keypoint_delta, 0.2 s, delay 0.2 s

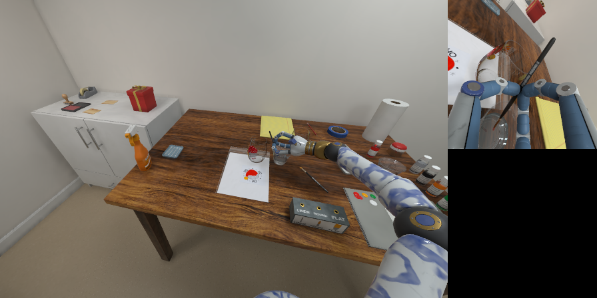R 236 459 645, -75 26 61, 53 -32 79, 3, tips 0 -13 132, 7 5 133, -6 5 133. Base. Camera 580, 0 61 79, 100 0 0

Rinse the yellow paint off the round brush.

R515500501501498504497501497t500504498i496497496m504496497 B500500500
